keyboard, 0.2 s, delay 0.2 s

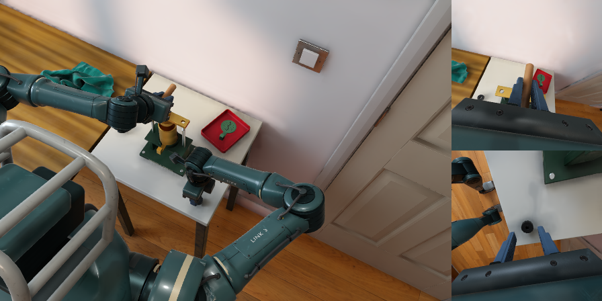R 9 1082 458, 0 100 -1, 40 1 92, 45. L -90 837 629, 35 62 70, 90 -1 -44, 17. Base. Camera 1138, 7 87 49, 100 -9 0

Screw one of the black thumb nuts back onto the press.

R> q24 L> x15
